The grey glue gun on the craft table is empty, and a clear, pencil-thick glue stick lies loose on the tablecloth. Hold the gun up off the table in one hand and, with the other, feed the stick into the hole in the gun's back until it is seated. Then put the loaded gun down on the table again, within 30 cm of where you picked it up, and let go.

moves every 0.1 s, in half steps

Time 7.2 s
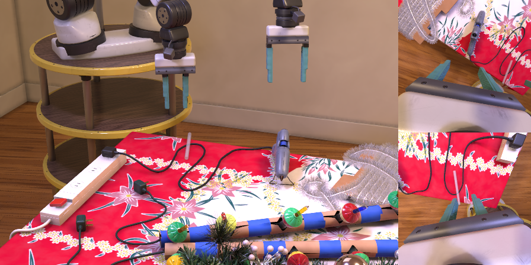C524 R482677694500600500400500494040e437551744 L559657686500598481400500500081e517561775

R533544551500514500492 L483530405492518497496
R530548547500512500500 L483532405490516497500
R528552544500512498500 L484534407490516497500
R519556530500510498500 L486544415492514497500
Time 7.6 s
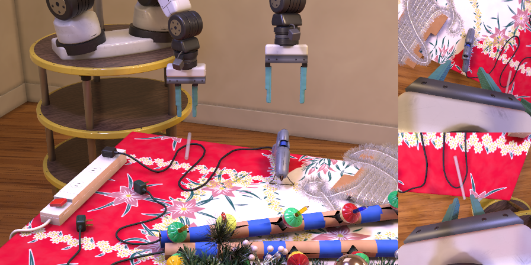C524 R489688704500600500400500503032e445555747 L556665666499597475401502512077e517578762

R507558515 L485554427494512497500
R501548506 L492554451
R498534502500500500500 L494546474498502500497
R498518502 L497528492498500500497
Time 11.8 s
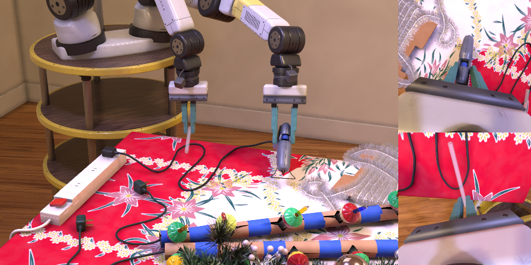C524 R491699706501600501400501505009e451563744 L554685652497596473401501515035e513612748

R525410506511500483500 L482438520498480518500
R535408507516498476500 L482448522498474520500
R545416508520498472500 L480468520498474522500
R549422508521498470500 L480480520498474524500
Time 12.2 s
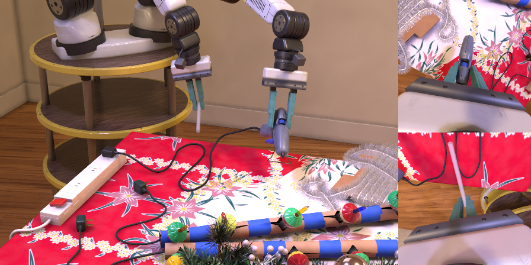C524 R499680707519597512402518505009e438554741 L550676656488595470401486496035e517599753

R549424510521498468500 L482482520496472524500
R549426510521500468500 L482482520498472524500
R549426510521500468500 L482480518498474524500
R547426508521498468500 L484482518498474524500
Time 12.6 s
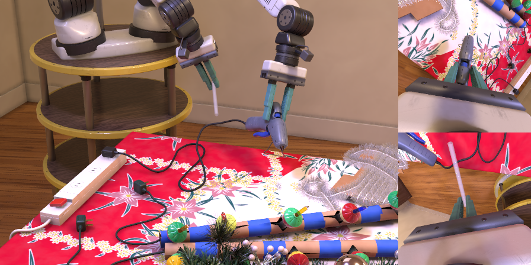C524 R510664709540587527409540508009e426553734 L547673659477591465408468476034e522591759

R547426508521498468500 L484482518496474522500
R547424508519498468500 L484482518498474522500
R547424510519498468500 L484480518498472524500
R545426508521500470500 L485480515498472524500
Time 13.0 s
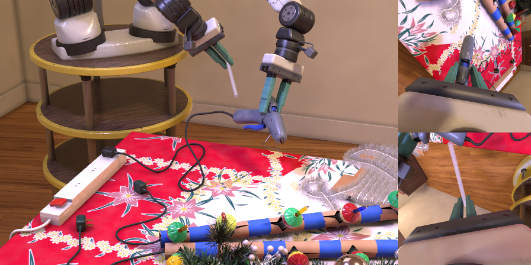C524 R521648710558571539420558514009e419555728 L544670662470586458422452459034e526584765

R545430506519500470500 L485480515498474524500
R546442502518498472500 L485482515498474524500
R546460498516498476500 L487482515496474522500
R533486489 L487486511497480516500
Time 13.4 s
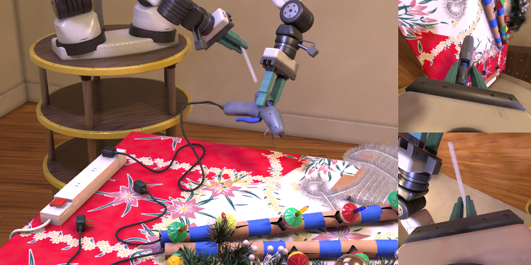C524 R531637710569554548431569521009e417561723 L542667665465579450441440446034e529579772

R517508484504500496500 L491488509499488512500
R507510489
R502504496 L498496504500498502500
hold
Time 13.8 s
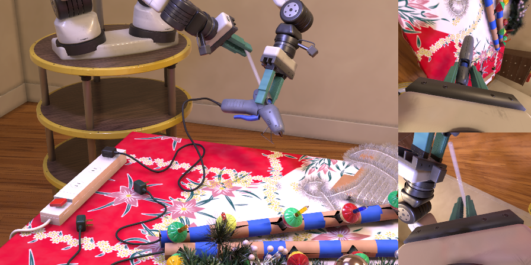C524 R533639707569553548431569522009e419566720 L541666666464578449445438444034e530578774

hold
R496498502
L498496500498500500500
hold
L498498502
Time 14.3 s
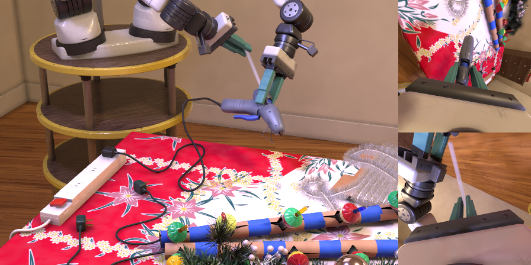C524 R533639707569553548431569522009e419565720 L541666666464578448445437444034e530577775

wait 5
L498496500
hold
hold
hold
R500502498498500498500
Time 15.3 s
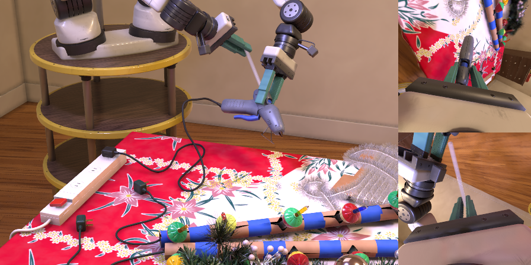C524 R533639707569553548431569522009e419565720 L541666666464578448445438444034e530578774

R501506494
R501506494
R501506494498502500500
R501506494
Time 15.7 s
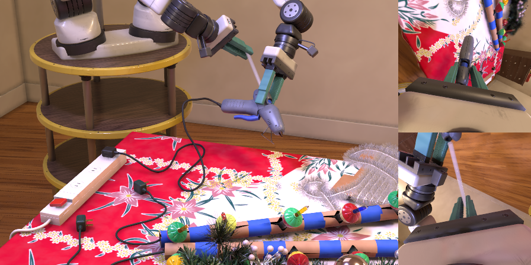C524 R534641706570554547432570521009e420567720 L541666666464578448445438444034e530578774

R501504494
R499502494 L498496500
R499504494
R499504494
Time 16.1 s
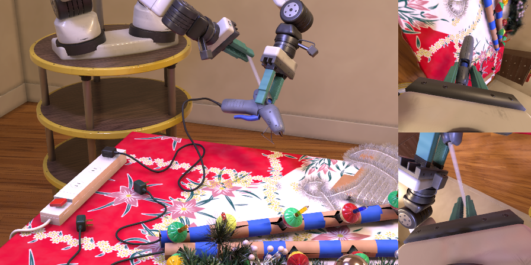C524 R534642704570554547432570521009e421568719 L541666665464578448445438444034e530578774

R499502494
hold
R498500498
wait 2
R494496505
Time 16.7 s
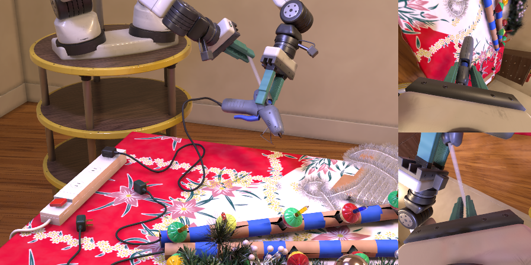C524 R534642703570554547432570521009e421569719 L541666665464578448445437444034e530578774

R493494511
R495492512
R495494509
R497496506
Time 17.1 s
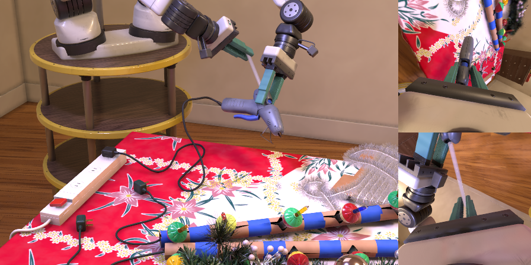C524 R534641705570554547432570521009e420567719 L541666665464578448445438444034e530578774

R496496504
R498498502
R500500498
R500502496
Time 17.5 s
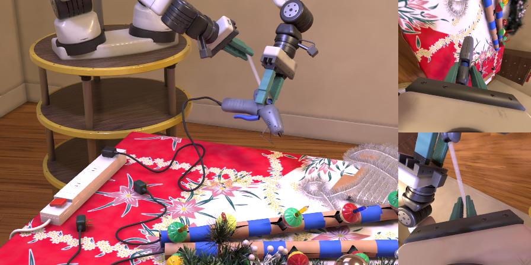C524 R534641705570554547432570521009e420567719 L541666665464578448445438444034e530578774

R499504494
R499502494
R499502494
R500502496
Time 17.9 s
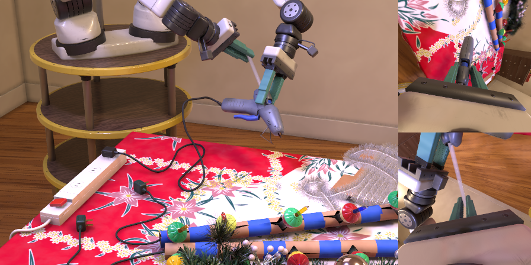C524 R534642704570554547432570521009e421569719 L541666665464578448445438444034e530578774

R500502496
R498502496
hold
hold
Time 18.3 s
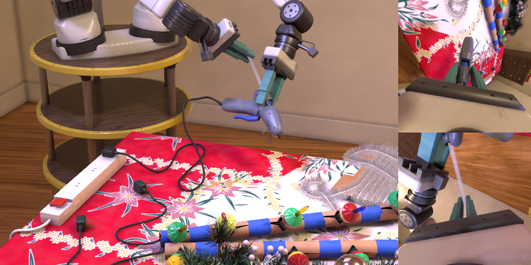C524 R535642703570554547432570521009e421569719 L541666665464578448445437445034e530578774

R494498505500500500500
R493494511 L496494504
R495492512
R497492510
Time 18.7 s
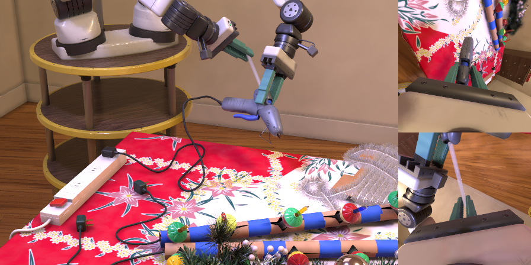C524 R534641705570554547432570521009e420568719 L541666666464578448445438444034e530578774

R497494508
hold
R498500500
R500502496
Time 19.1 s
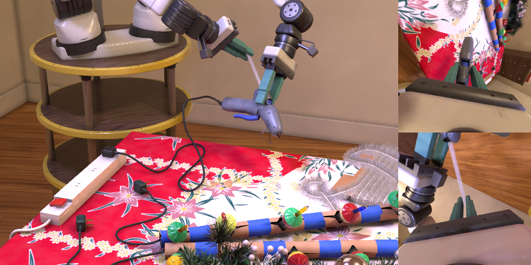C524 R534641705570554547432570521009e420567719 L541666666464578448445438444034e530578774

R500502496
R500502496
R499502494
R499502494
